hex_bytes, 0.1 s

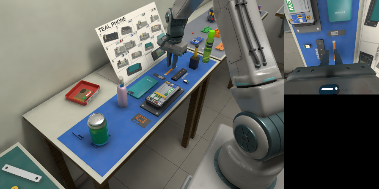R 135 572 847, 0 100 -1, -78 1 63, 17. Base. Camera 1359, 0 67 75, 100 0 0

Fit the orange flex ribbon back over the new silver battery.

7BC82483C800800800D8E800800800
